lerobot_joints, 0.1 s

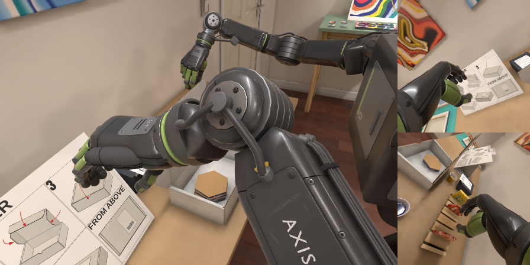R joints 70 43 -45 66 94 -85 -67, 591 -278 192, 20 0 -98, 17 99 4, 29, tips 15 25 125, 24 69 125, 6 69 125, -10 40 66, -21 39 60. L joints 80 79 -49 126 65 -74 45, 471 325 354, 38 0 -93, -93 1 -38, 40, tips 15 -19 124, 21 -74 125, 4 -75 126, -12 -75 122, -28 -77 109. Torso joints 453. Base. Camera 273 529 614, 29 -75 -60, -94 -33 -5
{"right_j1.pos": 69.5, "right_j2.pos": 42.8, "right_j3.pos": -44.7, "right_j4.pos": 66.0, "right_j5.pos": 94.2, "right_j6.pos": -85.1, "right_j7.pos": -67.3, "right_grip.pos": 30, "right_thumb_x.pos": 14.7, "right_thumb_y.pos": 24.7, "right_thumb_z.pos": 124.6, "right_index_x.pos": 23.5, "right_index_y.pos": 68.8, "right_index_z.pos": 125.2, "right_middle_x.pos": 6.3, "right_middle_y.pos": 69.0, "right_middle_z.pos": 125.4, "right_ring_x.pos": -9.9, "right_ring_y.pos": 40.3, "right_ring_z.pos": 66.0, "right_little_x.pos": -21.4, "right_little_y.pos": 39.1, "right_little_z.pos": 59.6, "left_j1.pos": 80.4, "left_j2.pos": 79.5, "left_j3.pos": -49.5, "left_j4.pos": 125.6, "left_j5.pos": 65.1, "left_j6.pos": -73.5, "left_j7.pos": 45.1, "left_grip.pos": 42, "left_thumb_x.pos": 15.2, "left_thumb_y.pos": -19.3, "left_thumb_z.pos": 124.5, "left_index_x.pos": 21.0, "left_index_y.pos": -74.4, "left_index_z.pos": 125.3, "left_middle_x.pos": 4.1, "left_middle_y.pos": -74.7, "left_middle_z.pos": 125.6, "left_ring_x.pos": -12.4, "left_ring_y.pos": -74.8, "left_ring_z.pos": 121.7, "left_little_x.pos": -27.5, "left_little_y.pos": -77.0, "left_little_z.pos": 109.2, "t1.pos": 453.5, "forward.pos": 0.0, "left.pos": 0.0, "turn_left.pos": 0.0}

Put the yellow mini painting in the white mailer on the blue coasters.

{"right_j1.pos": 73.5, "right_j2.pos": 33.9, "right_j3.pos": -47.5, "right_j4.pos": 57.1, "right_j5.pos": 89.3, "right_j6.pos": -83.5, "right_j7.pos": -68.2, "right_grip.pos": 31, "right_thumb_x.pos": 14.9, "right_thumb_y.pos": 25.2, "right_thumb_z.pos": 124.7, "right_index_x.pos": 23.6, "right_index_y.pos": 68.9, "right_index_z.pos": 125.3, "right_middle_x.pos": 6.2, "right_middle_y.pos": 68.8, "right_middle_z.pos": 125.7, "right_ring_x.pos": -10.0, "right_ring_y.pos": 40.6, "right_ring_z.pos": 65.8, "right_little_x.pos": -21.5, "right_little_y.pos": 39.1, "right_little_z.pos": 59.3, "left_j1.pos": 80.4, "left_j2.pos": 79.6, "left_j3.pos": -49.5, "left_j4.pos": 125.7, "left_j5.pos": 65.2, "left_j6.pos": -73.5, "left_j7.pos": 45.1, "left_grip.pos": 42, "left_thumb_x.pos": 15.3, "left_thumb_y.pos": -19.0, "left_thumb_z.pos": 124.5, "left_index_x.pos": 21.0, "left_index_y.pos": -74.7, "left_index_z.pos": 125.7, "left_middle_x.pos": 4.1, "left_middle_y.pos": -75.2, "left_middle_z.pos": 125.2, "left_ring_x.pos": -12.5, "left_ring_y.pos": -74.6, "left_ring_z.pos": 121.7, "left_little_x.pos": -27.5, "left_little_y.pos": -76.9, "left_little_z.pos": 109.2, "t1.pos": 453.4, "forward.pos": -0.1, "left.pos": -0.1, "turn_left.pos": 0.0}
